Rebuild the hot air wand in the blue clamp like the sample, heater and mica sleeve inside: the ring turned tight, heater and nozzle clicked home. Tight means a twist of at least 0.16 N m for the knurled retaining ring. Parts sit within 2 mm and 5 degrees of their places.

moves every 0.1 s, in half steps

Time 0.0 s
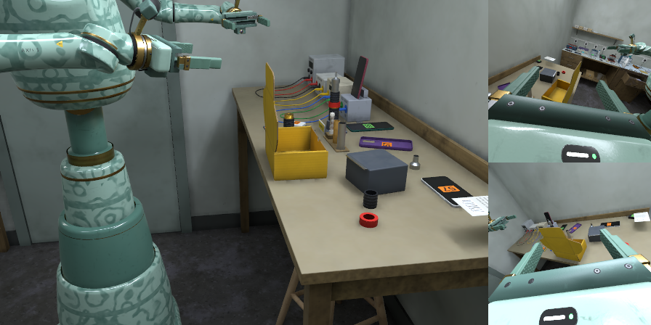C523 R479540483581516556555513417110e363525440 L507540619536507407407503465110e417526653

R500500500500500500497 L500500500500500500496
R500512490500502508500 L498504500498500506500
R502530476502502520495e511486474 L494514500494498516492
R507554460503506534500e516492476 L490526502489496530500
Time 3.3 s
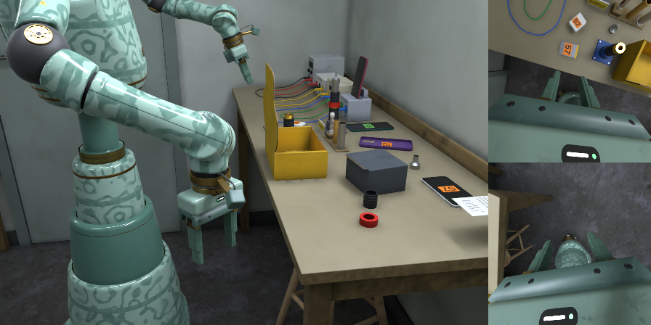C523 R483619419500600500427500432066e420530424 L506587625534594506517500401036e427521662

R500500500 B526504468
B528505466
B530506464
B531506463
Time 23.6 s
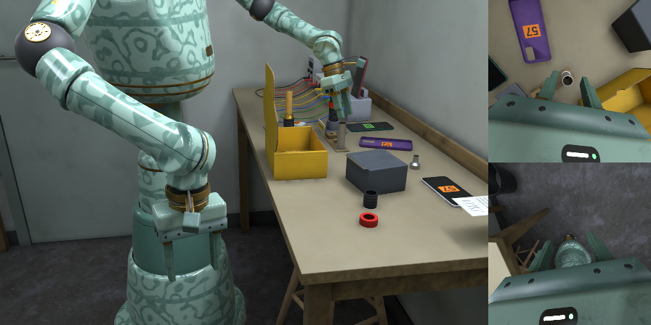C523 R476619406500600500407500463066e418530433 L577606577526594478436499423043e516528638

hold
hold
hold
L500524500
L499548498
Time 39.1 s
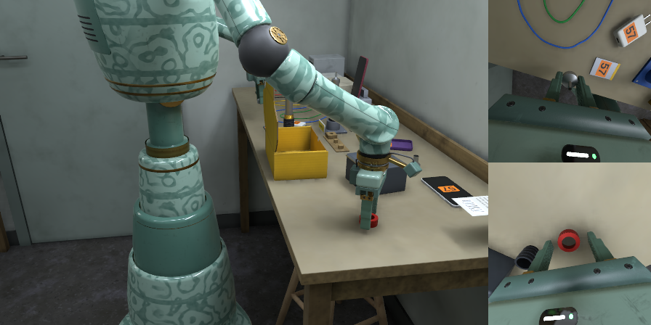C523 R566632467500600500457500410066e508536455 L516614655507600501521500402027e446529660

R500500500
L500500500
hold
R498498499
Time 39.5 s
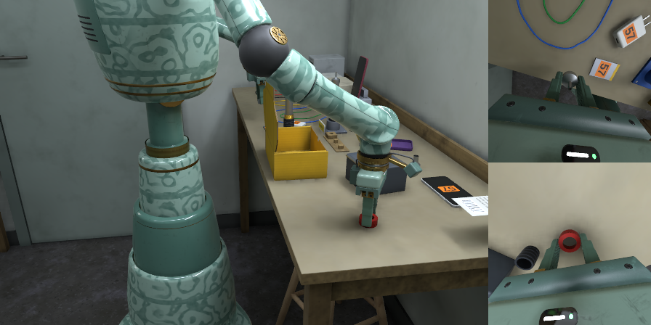C523 R566632467500600500457500410039e508536455 L516614655507600501521500402027e446529660

R500488500500500500492
R502476501
R506464506500488500500
R515452513500474500500
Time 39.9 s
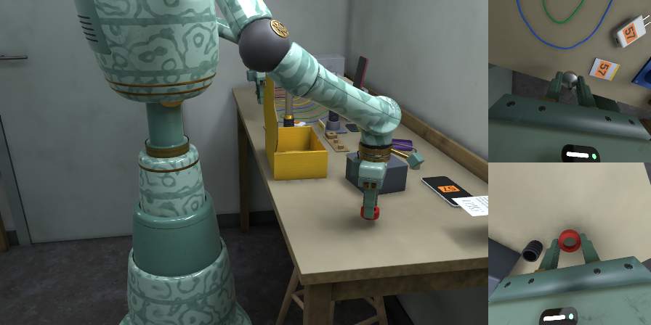C523 R567626468500600500463500407039e508533452 L516614655507600501521500402027e446529660

R520436528500460500500
R524420542499448502500
R520420555499444502500
R514426568501442503500
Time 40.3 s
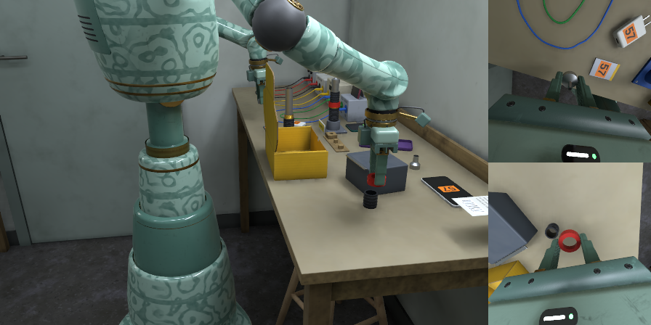C523 R571610478500600499501499400039e514523447 L516614655507600501521500402027e446529660

R509434576501442503500
R504440583502444501500
R500446590502444501500
R495452593499442502500
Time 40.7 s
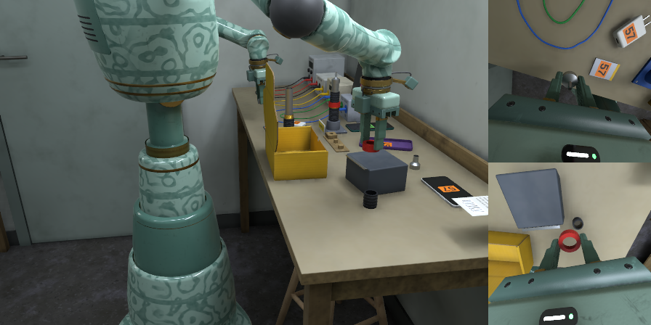C523 R572597497500600500544500410039e521518448 L516614655507600501521500402027e446529660

R492460594499442502500
R488466595499444502500e529516539
R485470598502444501500
R482472599502444501500
